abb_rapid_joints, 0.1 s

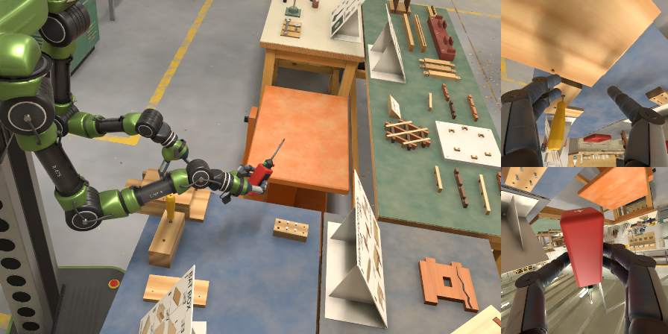R joints -14 7 100 -20 -41 -77, 690 -32 1027, 68 63 -37, -63 76 13, 36, tips 0 -26 145, 12 27 146, -12 28 146. L joints -21 -16 125 -10 -62 -139, 432 65 921, 14 -33 -93, 98 21 7, 68, tips 0 43 146, 12 -42 146, -12 -42 147. Torso joints 677. Base. Camera 454 -1262 2108, 13 76 -64, 99 -9 9
T_ROB_R: MoveAbsJ [-13.9,7.3,100.1,-20.5,-41.3,-77.3], vmax, fine, tool0;
T_ROB_R: g_MoveTo 35.8;
T_ROB_R: Set_thumb [0.0,-25.7,144.8];
T_ROB_R: Set_index [11.5,26.8,145.9];
T_ROB_R: Set_middle [-11.5,27.7,146.2];
T_ROB_L: MoveAbsJ [-21.0,-16.0,125.3,-9.8,-62.3,-139.3], vmax, fine, tool0;
T_ROB_L: g_MoveTo 68.3;
T_ROB_L: Set_thumb [0.0,43.2,145.6];
T_ROB_L: Set_index [11.5,-42.0,146.3];
T_ROB_L: Set_middle [-11.5,-42.3,146.5];
Set_torso [677.3];
Set_base [0.0,0.0,0.0];

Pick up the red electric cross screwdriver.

T_ROB_R: MoveAbsJ [-12.4,8.9,97.0,-14.4,-42.6,-70.0], vmax, fine, tool0;
T_ROB_R: g_MoveTo 21.1;
T_ROB_R: Set_thumb [0.0,6.0,131.4];
T_ROB_R: Set_index [11.5,-1.5,135.2];
T_ROB_R: Set_middle [-11.5,-2.6,134.5];
T_ROB_L: g_MoveTo 67.8;
T_ROB_L: Set_thumb [0.0,42.7,145.6];
T_ROB_L: Set_index [11.5,-42.4,146.3];
T_ROB_L: Set_middle [-11.5,-42.1,146.5];
Set_base [0.0,-0.1,0.0];
